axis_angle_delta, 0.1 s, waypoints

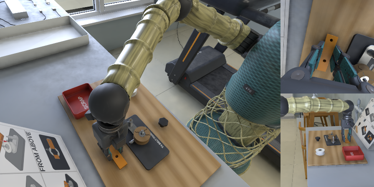R 914 32 879, 0 -1 -100, -97 -23 0, 27. Camera 980 260 1397, -36 -58 -73, -90 43 10

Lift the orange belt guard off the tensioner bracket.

position: 0.0 0.0 0.0; rotation: -0.50 -0.86 -0.08 0.1; gripper: 4.3
